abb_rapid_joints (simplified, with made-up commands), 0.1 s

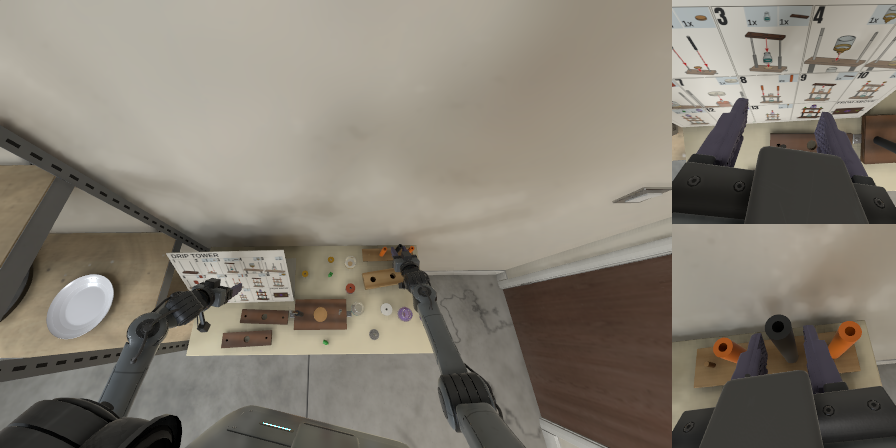R joints 9 9 -19 51 -5 -7 11, 563 -201 90, 74 19 -64, 25 -97 0, 40. L joints -43 22 23 116 -40 -42 41, 268 411 224, 42 1 -91, 0 -100 -1, 71. Torso joints 688. Base. Head 11 66. Camera 219 12 1038, 40 8 -91, 19 -98 0
T_ROB_R: MoveAbsJ [9.4,9.2,-18.7,51.0,-5.4,-6.9,11.1], v10, fine, tool0;
T_ROB_R: g_MoveTo 39.6;
T_ROB_L: MoveAbsJ [-42.7,21.8,22.7,116.0,-40.5,-42.0,41.1], v10, fine, tool0;
T_ROB_L: g_MoveTo 71.0;
Set_torso [687.6];
Set_base [0.0,0.0,0.0];
Set_head [11.1,65.9];

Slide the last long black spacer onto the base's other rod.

T_ROB_R: MoveAbsJ [10.0,9.0,-18.7,49.8,-5.5,-6.3,11.0], v50, fine, tool0;
T_ROB_L: MoveAbsJ [-42.7,21.9,22.7,116.0,-40.6,-42.0,41.1], v10, fine, tool0;
Set_base [0.0,-0.2,0.0];
Set_head [11.0,65.9];
